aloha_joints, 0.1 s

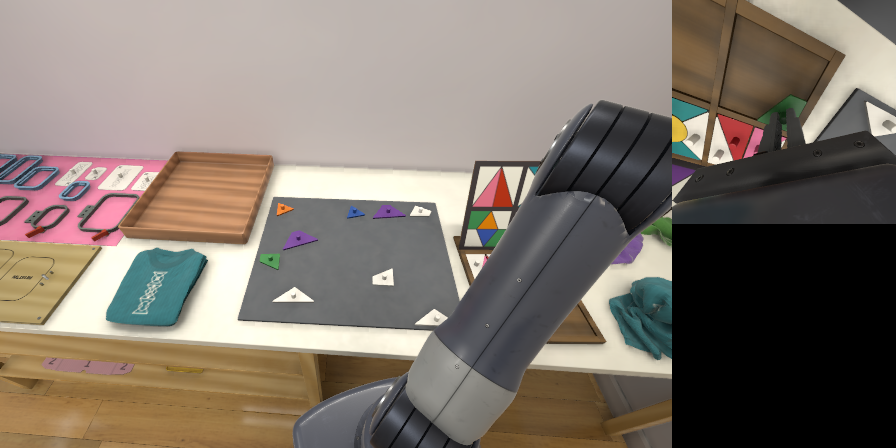R joints 58 38 100 0 42 -82, 271 -342 32, 0 0 -100, -40 92 0, 10. Torso joints 464. Base. Camera 17 130 690, 66 -19 -73, -28 -96 0
[1.016, 0.657, 1.754, -0.003, 0.726, -1.429, 0.09, 0.464, 0.000, 0.000, 0.000]

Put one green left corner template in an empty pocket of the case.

[1.009, 0.664, 1.753, -0.003, 0.720, -1.422, 0.00, 0.464, 0.000, 0.000, 0.000]
